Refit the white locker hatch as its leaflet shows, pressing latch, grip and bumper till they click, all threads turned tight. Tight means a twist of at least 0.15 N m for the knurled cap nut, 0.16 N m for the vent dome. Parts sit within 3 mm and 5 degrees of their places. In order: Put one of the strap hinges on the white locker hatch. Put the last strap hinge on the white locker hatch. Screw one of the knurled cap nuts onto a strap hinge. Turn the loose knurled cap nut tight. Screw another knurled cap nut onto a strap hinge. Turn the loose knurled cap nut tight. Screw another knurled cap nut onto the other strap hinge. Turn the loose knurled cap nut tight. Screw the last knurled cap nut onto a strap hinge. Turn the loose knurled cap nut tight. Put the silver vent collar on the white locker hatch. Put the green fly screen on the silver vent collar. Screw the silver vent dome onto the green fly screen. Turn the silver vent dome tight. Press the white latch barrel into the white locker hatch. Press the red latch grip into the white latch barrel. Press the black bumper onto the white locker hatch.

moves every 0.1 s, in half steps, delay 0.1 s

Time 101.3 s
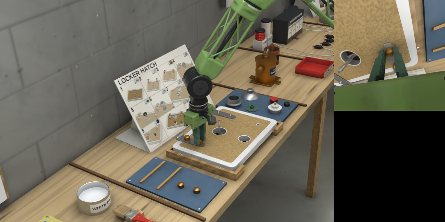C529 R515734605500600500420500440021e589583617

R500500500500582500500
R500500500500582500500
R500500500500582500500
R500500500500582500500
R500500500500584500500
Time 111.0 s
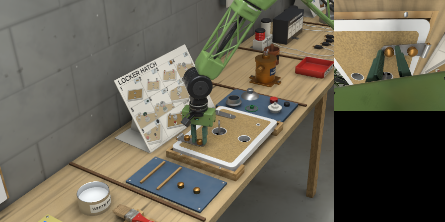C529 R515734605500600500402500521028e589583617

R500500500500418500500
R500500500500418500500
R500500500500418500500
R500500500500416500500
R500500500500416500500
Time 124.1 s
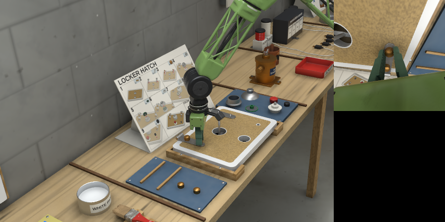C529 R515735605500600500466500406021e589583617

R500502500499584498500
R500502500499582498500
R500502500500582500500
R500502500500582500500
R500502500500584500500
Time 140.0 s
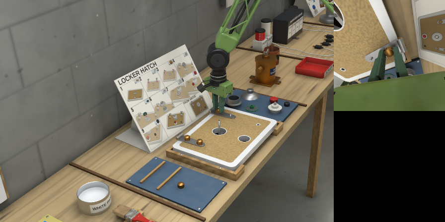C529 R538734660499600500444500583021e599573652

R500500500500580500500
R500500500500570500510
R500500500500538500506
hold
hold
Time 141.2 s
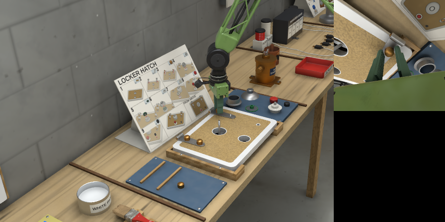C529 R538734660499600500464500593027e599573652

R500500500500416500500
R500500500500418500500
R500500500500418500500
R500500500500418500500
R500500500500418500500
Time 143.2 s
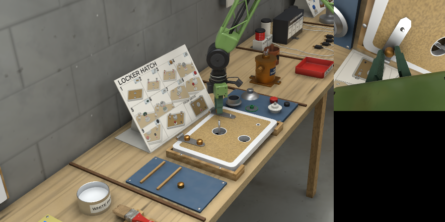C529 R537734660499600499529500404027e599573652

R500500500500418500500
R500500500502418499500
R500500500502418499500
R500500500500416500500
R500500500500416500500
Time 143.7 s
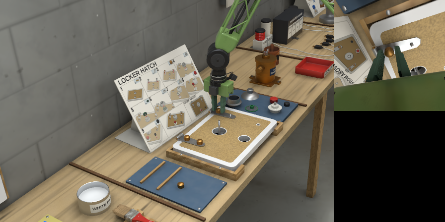C529 R538734660500600500587500452027e599573652

R500500500500418500500
R500500500500418500500
R500500500500420500490
R500500500500446500500
R500500500500478500500
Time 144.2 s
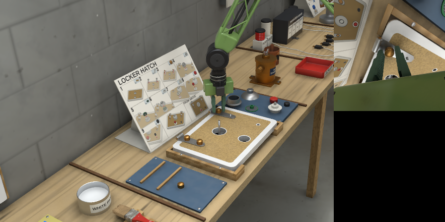C529 R538734660500600499597500524024e599573652

hold
R500500500501502502500
R500500500500528500495
R500500500500562500500
R500500500500580500500
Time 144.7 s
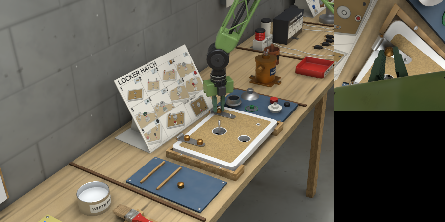C529 R537734660500600500599500514021e599573652

R500500500500582500500
R500500500500582500500
R500500500500582500500
R500500500498584501500
R501500502498584501500
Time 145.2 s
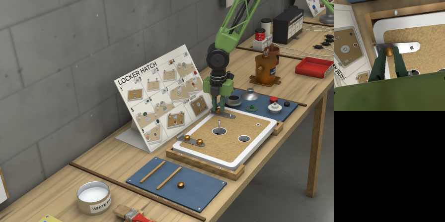C529 R537734660499600500581500441021e599573652

R501500502499582498500
R501500502499582498500
R500500500500582500500
R502500499500582500500
R502500499500582500500
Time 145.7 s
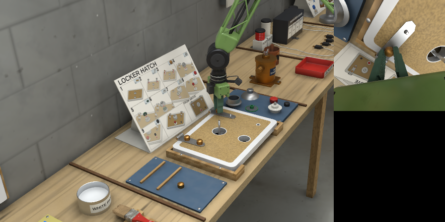C529 R537734660499600500517500401021e599573652

R500500500500582500500
R500500500497580499500
R500500500498580501500
R500500500500580500500
R500500500500580500500
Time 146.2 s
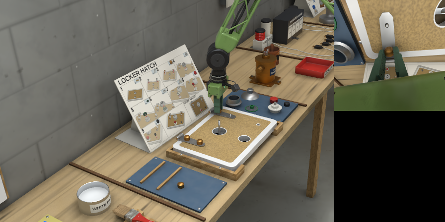C529 R537734660499600500444500417021e599573652

R500500500498580501500
R500500500500580500500
R500500500499580498500
R500500500498582501500
R500500500498582501500
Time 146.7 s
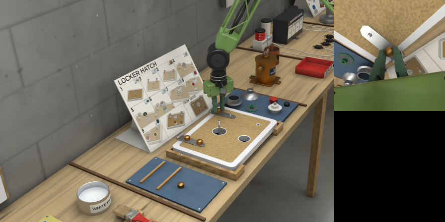C529 R537734660500600500403500477021e599573652

R500500500500582500500
R500500500500582500500
R500500500500584500500
R500500500500584500500
R500500500500582500500
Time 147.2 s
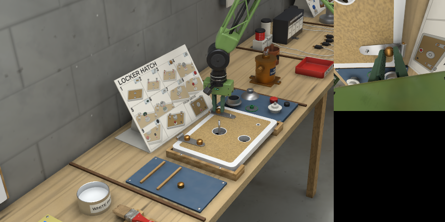C529 R538734660500600500415499552021e599573652

R500500500498582501500
R500500500498582501500
R500500500500584500500
R500500500499584498510
R500500500499562498507
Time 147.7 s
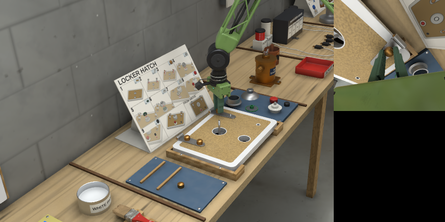C529 R538734660499600500476500597021e599573652

R500502500500528500500
hold
R500500500
hold
hold
hold
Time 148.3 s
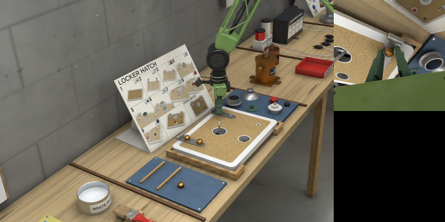C529 R538734660500600500496500600028e599573652

hold
R500500500500464500500
R500500500500430500500
R500500500500418500500
R500500500500418500500
R500500500500418500500
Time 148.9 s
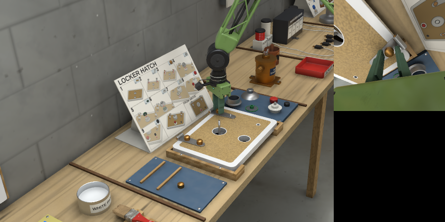C529 R538734660500600500443500582028e599573652

R500500500500418500500
R500500500500418500500
R500500500501416502500
R500500500501416502500
R500500500500418500500
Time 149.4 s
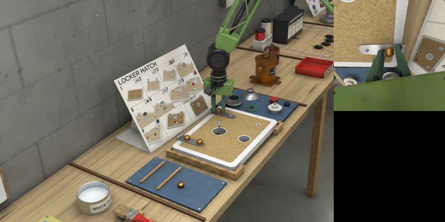C529 R538734660499600500402499518028e599573652

R500500500500418500500
R500500500500418500500
R500500500502418499500
R498500501502420499500
R500500500500420500500
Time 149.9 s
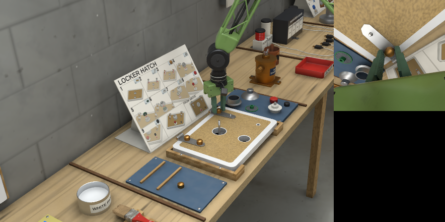C529 R537734660500600500416500445028e599573652

R500500500500420500500
R500500500500420500500
R499500498500420500500
R500500500500420500500
R500500500500420500500
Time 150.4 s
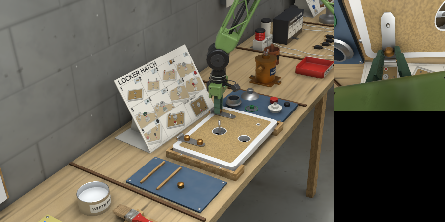C529 R537734660499600500476500403028e599573652

R500500500500420500500
R502500499501420502500
R500500500501418502500
R500500500500418500500
R500500500500418500500
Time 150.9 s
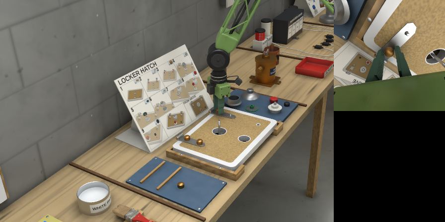C529 R538734660499600499550500413028e599573652

R500500500500416500500
R500498500500416500500
R500500500500418500500
R500500500501418502500
R500500500503418501500
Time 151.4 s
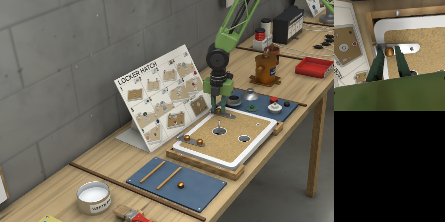C529 R538734660499600499596501473028e599573652

R500500500502418499500
R500502500500420500490
R501500502500444500500
hold
R500500500500496500500
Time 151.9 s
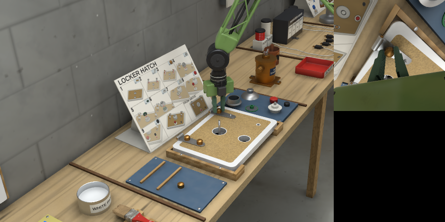C529 R538734660500600500596500528022e599573652

R500500500500502500493
R500500500500528500500
R500500500500562500500
R500500500500580500500
R500500500500582500500
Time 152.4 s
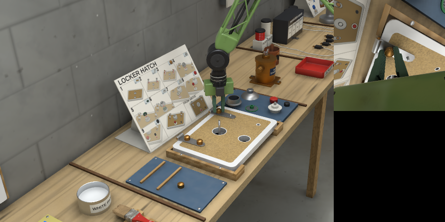C529 R538734660500600500600500491021e599573652

R500500500498582501500
R500500500498582501500
R500500500500582500500
R500500500500582500500
R500500500499584498500
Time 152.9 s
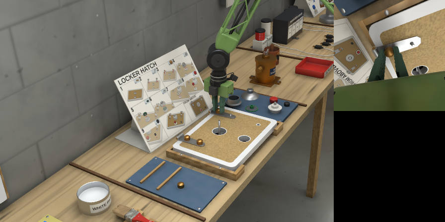C529 R538734660499600500565500424021e599573652

R500500500499584498500
R500500500500582500500
R500500500498582501500
R500500500498582501500
R500500500500580500500
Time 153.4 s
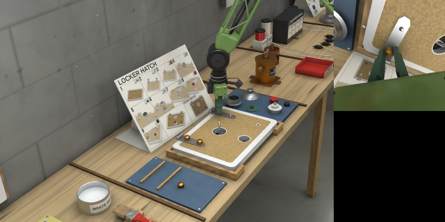C529 R538734660499600500494500400021e599573652

R500500500500580500500
R500500500500580500500
R500500500500580500500
R500500500498580501500
R500500500498580501500
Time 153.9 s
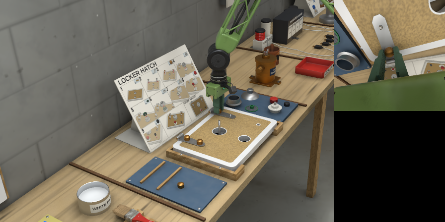C529 R538734660499600500427499431021e599573652

R500500500499580498500
R500500500499580498500
R500500500500582500500
R500500500500582500500
R500500500500582500500
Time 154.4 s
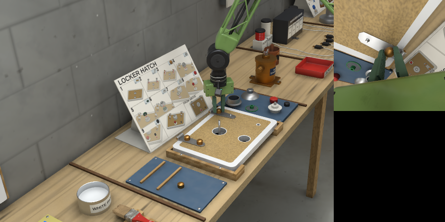C529 R538734660500600500400500500021e599573652

R500500500500584500500
R500500500500584500500
R500500500500582500500
R500500500500582500500
R500500500498584501500
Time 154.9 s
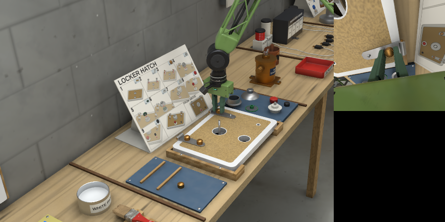C529 R538735660500600500429500570021e599573652

R500500500498584501500
R500500500500582500500
R500500500500582500510
R500500500500562500506
R500500500500528500500
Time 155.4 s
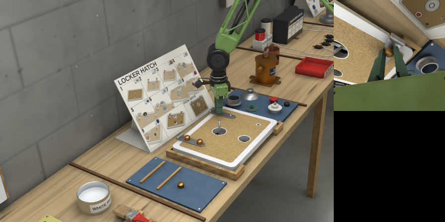C529 R538735660499600500493500600028e599573652

hold
hold
hold
R500500500500466500500
R500500500500430500500
R500500500500418500500
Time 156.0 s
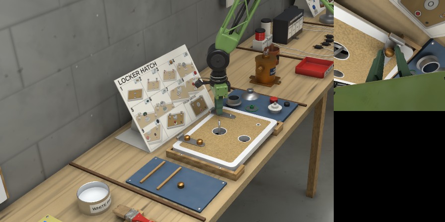C529 R538735660499600500471500596028e599573652

R500500500500418500500
R500500500502418499500
R500500500502416499500
R500500500500416500500
R500500500500418500500
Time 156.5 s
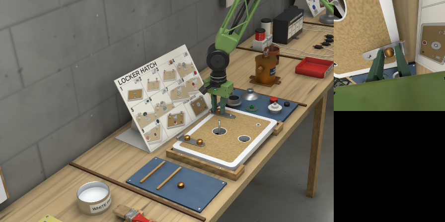C529 R538735660500600500412500548028e599573652

R500500500500418500500
R500500500500418500500
R500500500500418500500
R500500500500418500500
R500500500500418500500
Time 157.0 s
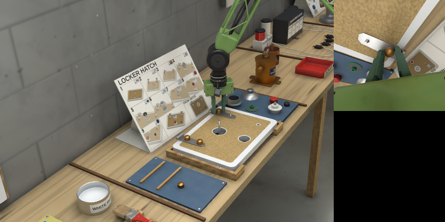C529 R538735660500600500404500473028e599573652

R500500500500420500500
R500500500500420500500
R500500500500420500500
R500500500500420500500
R500500500501420502500
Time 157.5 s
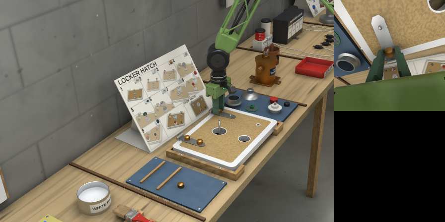C529 R538735660499600500448500414028e599573652

R500500500501420502500
R500498500500420500500
R500500500500420500500
R498500501500418500500
R500500500502418499500
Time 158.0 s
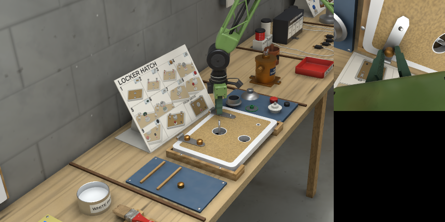C529 R538734660499600499521500402028e599573652

R500500500502418499500
R500500500500418500500
R500500500500418500500
R500500500500416500500
R500500500500416500500
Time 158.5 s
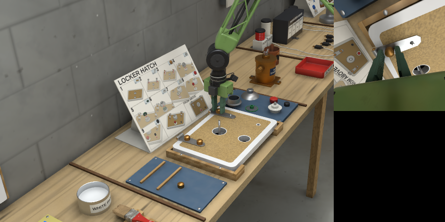C529 R538734660500600500584500445028e599573652

R500500500500418500500
R500500500501418502500
R500500500501418502500
R500500500500420500490
R500500500500444500500
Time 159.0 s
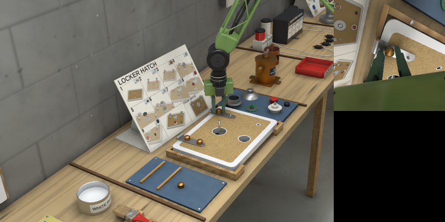C529 R538734660500600500598501518025e599573652

hold
R500500500500496500500
R500500500500502500500
R500500500500528500495
R500500500500562500500
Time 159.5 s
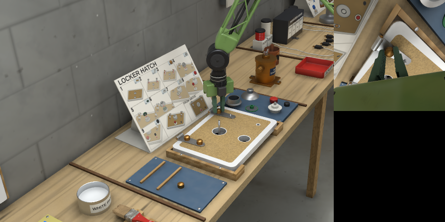C529 R537734660500600500598501521021e599573652

R500500500500580500500
R500500500500582500500
R500500500500582500500
R500500500499582498500
R500500500497584499500
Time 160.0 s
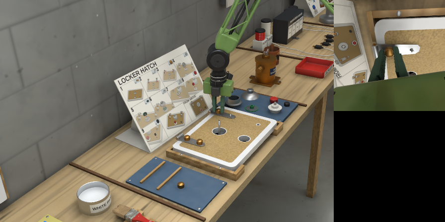C529 R537735660500600500585500448021e599573652

R500500500500584500500
R500500500500582500500
R500500500500582500500
R500500500500582500500
R500500500500582500500
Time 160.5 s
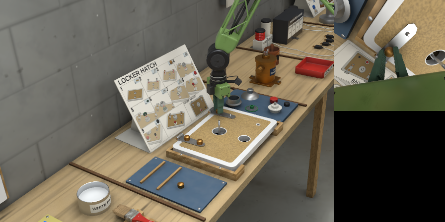C529 R537735660499600500524500403021e599573652

R502500499498582501500
R502500499498582501500
R502500499499580498500
R502500499499580498500
R500500500500580500500
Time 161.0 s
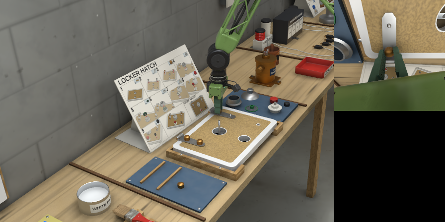C529 R537735660499600500451500413021e599573652

R500500500498580501500
R500500500498580501500
R500500500500580500500
R500500500500580500500
R500500500498580501500
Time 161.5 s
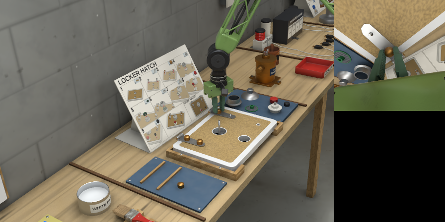C529 R537735660499600501405499470021e599573652

R500500500498582501500
R500500500500584500500
R500500500500584500500
R500500500500582500500
R500500500498582501500
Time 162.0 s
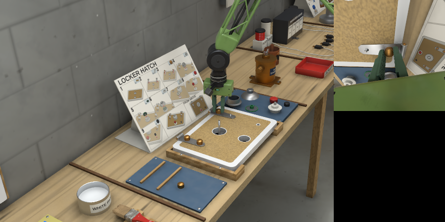C529 R538735660499600501411499545021e599573652

R500500500498582501500
R500500500499582498500
R500500500499584498500
R500500500500584500500
R500500500500582500510
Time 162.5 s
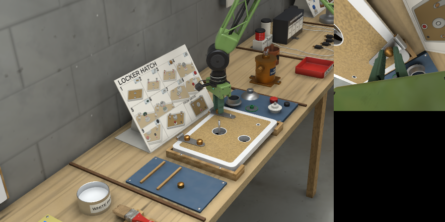C529 R538735660500600500468500595021e599573652

R500500500500560500507
R500500500500528500500
hold
hold
hold
R500500500500466500500
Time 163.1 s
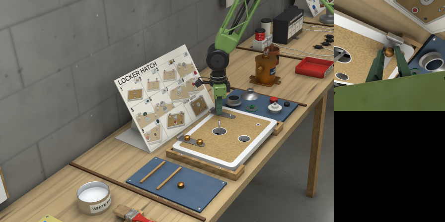C529 R538735660500600500495500600028e599573652

R500500500500430500500
R500500500500418500500
R500500500500416500500
R500500500500416500500
R500500500500418500500
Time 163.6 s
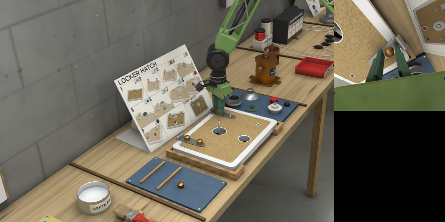C529 R538735660500600500436500577028e599573652

R500500500500420500500
R500500500501420502500
R500500500501420502500
R500500500500420500500
R498500501500420500500
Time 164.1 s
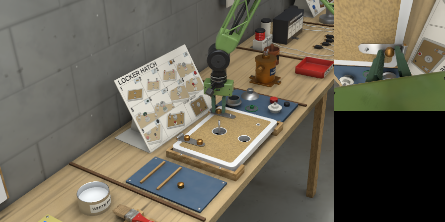C529 R538735660499600500401499512028e599573652

R500500500500420500500
R500500500500420500500
R500500500500420500500
R500500500500420500500
R500500500500420500500
